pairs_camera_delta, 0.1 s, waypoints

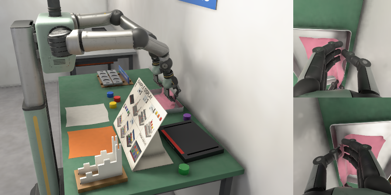R 166 2 1686, 24 84 48, -93 34 -15, 0, tips 0 -8 143, 23 7 146, 0 10 147, -23 6 145. L 107 -93 1854, 24 84 48, 92 -35 15, 0, tips 0 7 143, 23 -7 145, 0 -10 146, -23 -7 146. Base. Camera 1617, 1 -90 -43

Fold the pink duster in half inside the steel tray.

R: position x=-1 y=-1 z=+1 thumb thumb_x=+0 thumb_y=+2 thumb_z=-1 index index_x=+0 index_y=+0 index_z=+0 middle middle_x=+0 middle_y=-2 middle_z=-2 ring ring_x=+0 ring_y=+0 ring_z=-1 | L: position x=+0 y=+0 z=-1 rotation rx=-0.3 ry=-0.1 rz=+0.2 thumb thumb_x=+0 thumb_y=-1 thumb_z=+0 index index_x=+0 index_y=+0 index_z=+0 middle middle_x=+0 middle_y=+2 middle_z=-1 ring ring_x=+0 ring_y=+0 ring_z=+0 | base forward=+0 left=+0 turn_left=+0.0
